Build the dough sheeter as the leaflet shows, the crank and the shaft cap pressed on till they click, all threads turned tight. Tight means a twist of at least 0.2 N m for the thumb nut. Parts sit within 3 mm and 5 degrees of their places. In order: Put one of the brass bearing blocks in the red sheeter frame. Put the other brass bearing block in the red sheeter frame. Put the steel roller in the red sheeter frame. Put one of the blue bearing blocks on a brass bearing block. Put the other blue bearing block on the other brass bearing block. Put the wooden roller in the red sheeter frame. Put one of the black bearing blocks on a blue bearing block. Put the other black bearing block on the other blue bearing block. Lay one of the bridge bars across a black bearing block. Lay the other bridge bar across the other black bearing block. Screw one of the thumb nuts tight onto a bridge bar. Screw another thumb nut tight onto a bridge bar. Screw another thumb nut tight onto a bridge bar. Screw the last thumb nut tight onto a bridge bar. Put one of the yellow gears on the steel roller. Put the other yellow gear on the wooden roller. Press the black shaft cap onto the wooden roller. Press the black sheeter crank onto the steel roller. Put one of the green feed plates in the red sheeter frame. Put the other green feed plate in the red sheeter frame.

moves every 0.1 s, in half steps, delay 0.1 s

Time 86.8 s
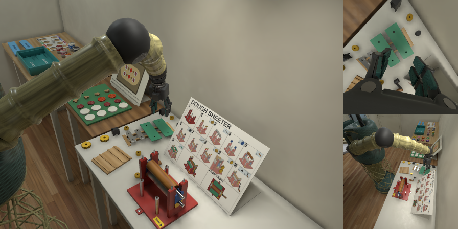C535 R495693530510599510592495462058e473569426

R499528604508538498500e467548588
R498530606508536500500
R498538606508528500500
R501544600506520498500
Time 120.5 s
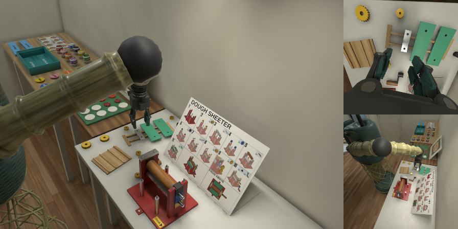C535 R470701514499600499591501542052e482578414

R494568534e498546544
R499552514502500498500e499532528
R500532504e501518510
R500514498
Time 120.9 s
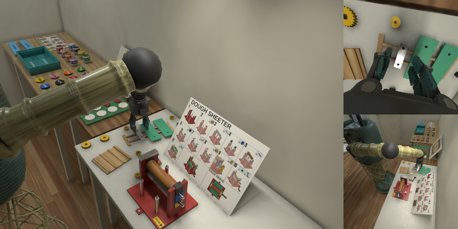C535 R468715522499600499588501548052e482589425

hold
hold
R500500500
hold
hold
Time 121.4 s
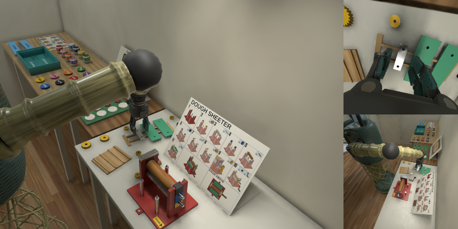C535 R469717522500600500588500548052e482590425

R498514500500500500481
R498528500
R498530500
R500524500
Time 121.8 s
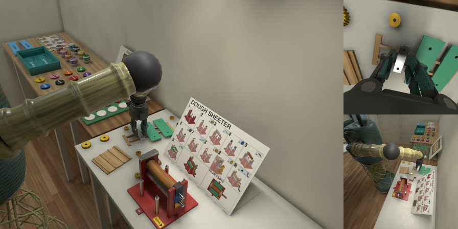C535 R468721522500600500588500548033e482591426

R500512500
R498504500
R498500500500500500477
hold
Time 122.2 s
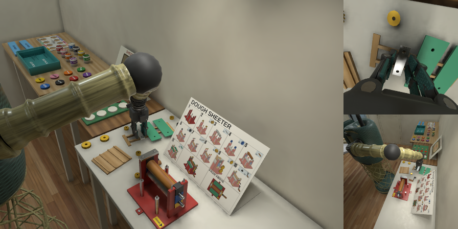C535 R468723522500600500588500548033e482593427

hold
hold
hold
hold
R500484500
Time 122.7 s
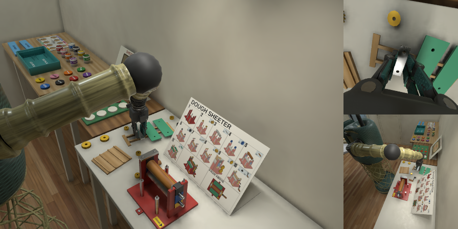C535 R468723522500600500588500548023e482593427

R502464496e501480486
R507434484e504460464
R512414469e507448446
R521408451500504500500e508438430
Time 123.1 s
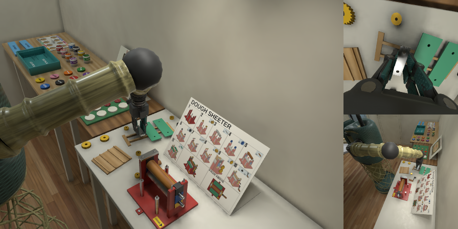C535 R469713520500600500588500548023e482588424

R525418437500512500500e506438422
R528428429500522500500e504442420
R530438427498530500500
R530448427498536502500
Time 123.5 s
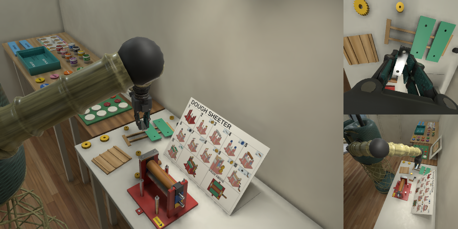C535 R474696506500600501593499538023e483575408

R530454425498538502500e496456424
R530458425498538500500e494460424
R530460423498538500500e492460425
R530462423498538500500e490462425
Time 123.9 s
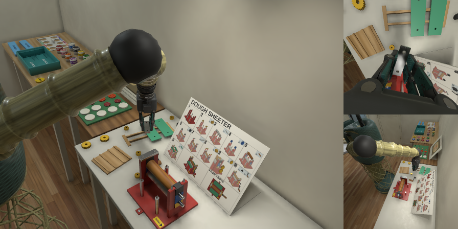C535 R481687490500600500599500511023e482565391

R532464422498538500500e486464423
R532466422500538500500e484468423
R532468420500538500500e484470423
R532468420498538500500e482472425
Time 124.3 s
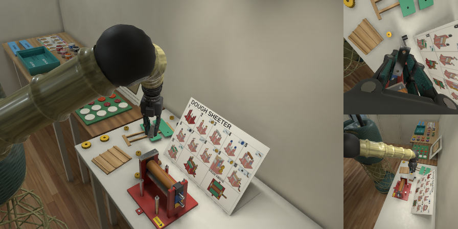C535 R488679473500600501598500483023e480557374

R530470421498538500500e480476429
R532470422498538500500e478478429
R532470420498538500500e476480427
R532472420498536500500e476482429
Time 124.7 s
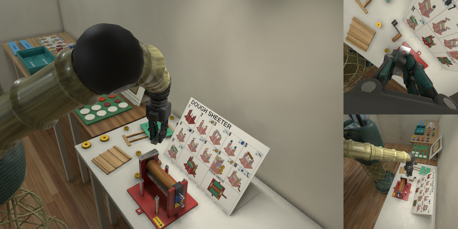C535 R495673456500600500590500456023e475552358

R532474420498536500500e474484431
R532476420498538500500e474486431
R532480420498536500500e474490433
R535484412498532500500e472496428
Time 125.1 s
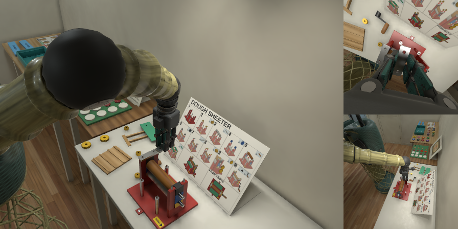C535 R501668438500600500574500433023e470549342

R537492404500528500500e472504422
R539504404500518498500e478514423
R537520410e487524433
R528544433e500530458
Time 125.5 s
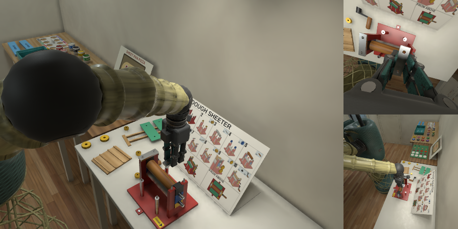C535 R510667418500600501561500421023e464550325

R516558459498500500500e511528483
R507550482
R502532496
R498514502
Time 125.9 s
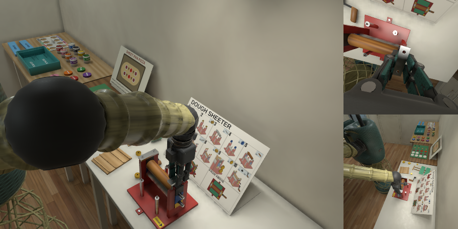C535 R513678410500600500561500421023e466556319

hold
R498500500
R500500500
hold
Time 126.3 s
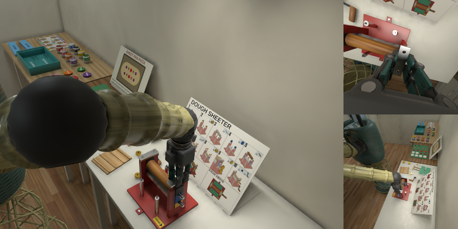C535 R513679410500600500561500421023e466556320

hold
hold
R498502502502500496500
R498508502502502494500
R498510500
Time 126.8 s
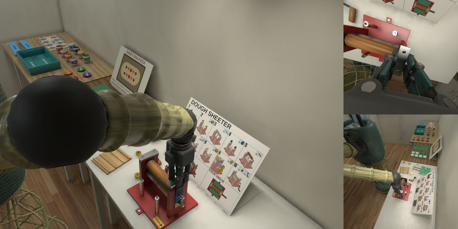C535 R513680410502600501561499421023e466556320

R498510500500500498500
R500510502
R500510502
R500510502
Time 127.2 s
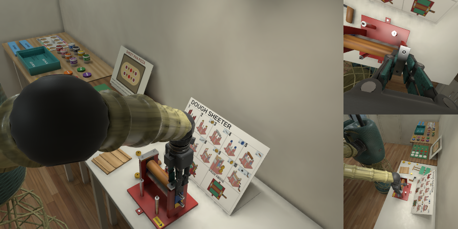C535 R513682410503600501561499421023e467556321

R498510502
R498510500e504508496
R500510500
R500508500
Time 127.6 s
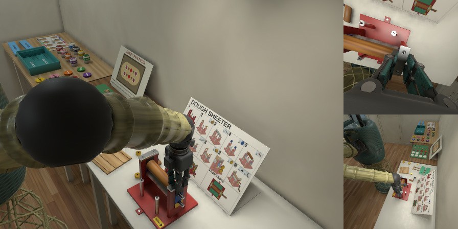C535 R513685410503600501561499421023e468557321

R500506502
hold
hold
R500504500502502498510
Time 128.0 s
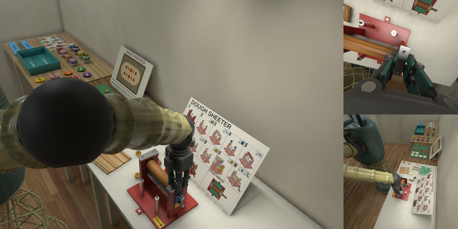C535 R513685410503600501561499421023e468558322

R500504500502502498508
R500502500
R498494502
R498482502
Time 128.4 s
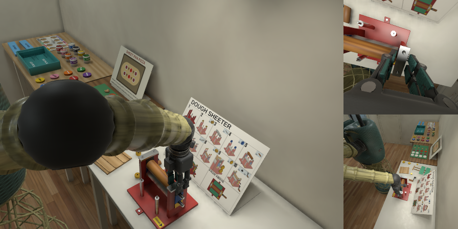C535 R513686410504600501560499420031e468558321

R496466504500498500500
R485442513498488500500e481480489
R475424525498476500504e477478487
R470430532498450500500e485486489
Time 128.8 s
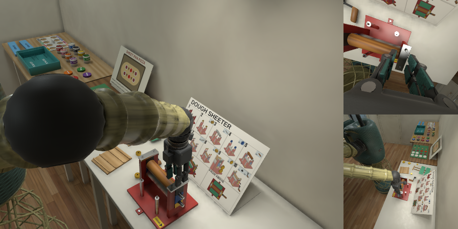C535 R511677411504600501565498424031e466555320

R468448534498428500503e496500492
R470462534496416500500e504508494
R472468533496414502500e506510498
R470472534498414502500e508512500
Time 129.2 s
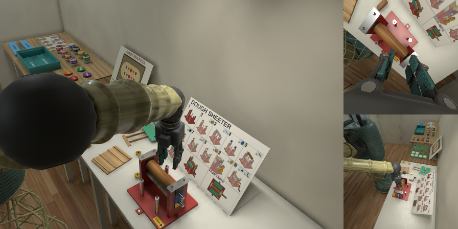C535 R504666419504600501595497468037e464554318

R466474536498414502505e510512503
R466476538498412500500e512510509
R468478540498412500500e513510511
R466480540498412502500e515510513
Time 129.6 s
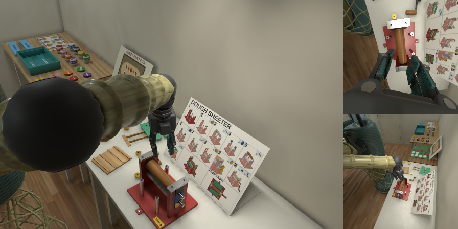C535 R497660426503600500595497532042e466556319

R464484540500412502505e515510515
R464486540500414502500e517510519
R464490540500414500500e519512523
R464492542500412500500e519512525
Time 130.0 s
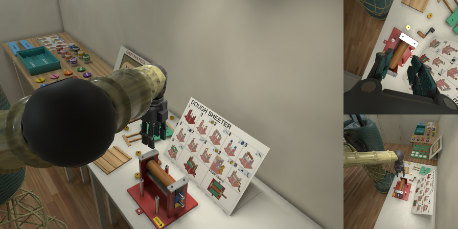C535 R490657435501600500556499583047e469558323

R464496540500414502505e521514527
R464500540500414502500e522516529
R464508540500412502500e524518533
R466520538500414502500e526524533
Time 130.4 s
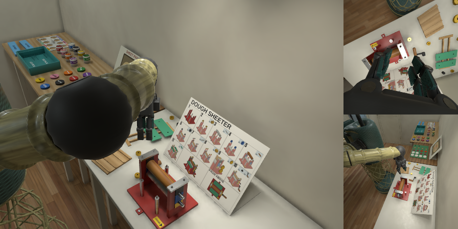C535 R482656444501600500495500600052e473560329

R468534534500418500503e528528534
R472558531502434500500
R472580529502452502500
R479596525500476502500e534540548
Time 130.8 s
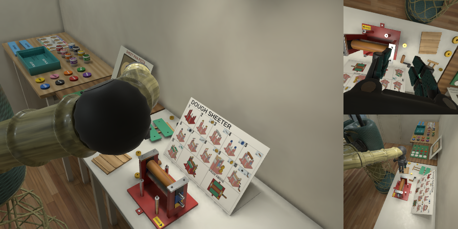C535 R476666451500600500444500583055e479566337

R483606519e534544548
R489608511e530546542
R492608508e528546542
R494602504e526548533
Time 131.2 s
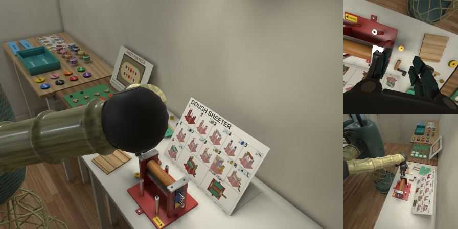C535 R473689454499600499438500579055e486575348

R496588502e520542529
R500562500e515534517
R500536500
R498516500
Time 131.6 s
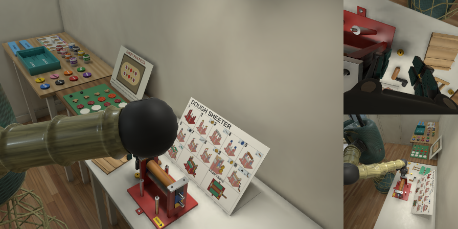C535 R472706455499600499438500579055e491584354

hold
hold
hold
R500514500500500500482
R500532500
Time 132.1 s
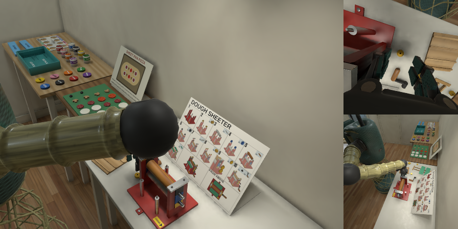C535 R472707455499600500438500579055e492585355

R500550502
R502558502502500498500e511536517
R500558500e511538513
R498548498e509532513
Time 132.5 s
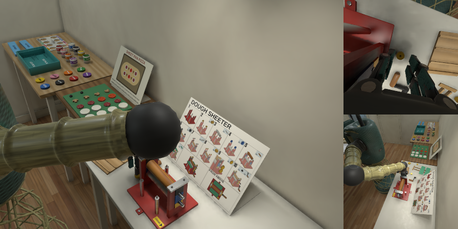C535 R472716455500600500438500579037e493590359

R498534500
R500522502
R500512502
hold
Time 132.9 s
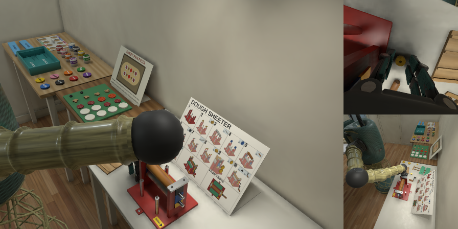C535 R472725455500600500438500579037e495595361

hold
R500498500500500500472
hold
R500500500
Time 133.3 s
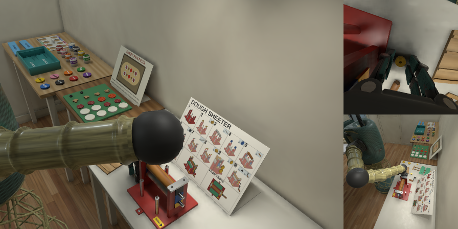C535 R472725455500600500438500579037e495596361

hold
hold
hold
R498486500
R498466500
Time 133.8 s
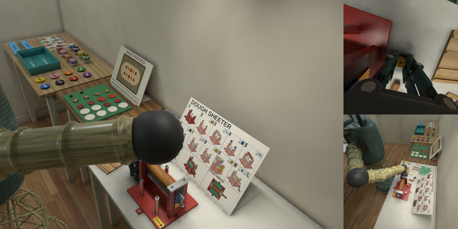C535 R472725455500600500438500579020e495595361

R500436500e489468473
R502412498e484456463
R502400496e478444463
R504396494e476444459
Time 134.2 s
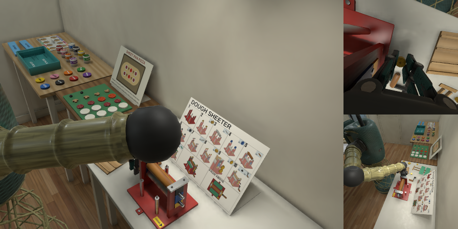C535 R472713455500600501438500579020e493589356

R506396494e474448459
R509396490498502500500e472448456
R511398485498508500500e470452454
R513400481500512500500e469456450
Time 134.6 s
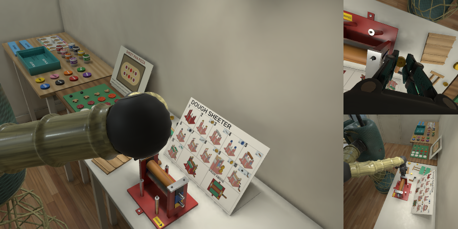C535 R474690453501600501439500579020e487577347

R519400475500514502500e467462444
R524404467498514502500e467468440
R532416456498516500500e465474436
R541424446498516500500e466484428
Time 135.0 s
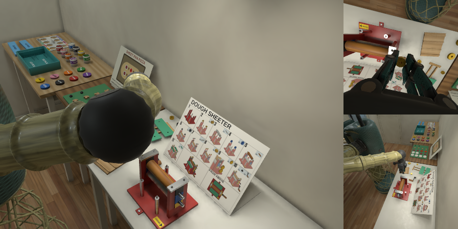C535 R477669447500600501447499585020e480569335

R547438436498516500500e468500422
R554454429498516500500
R558478421498516500500
R560500419498516500500
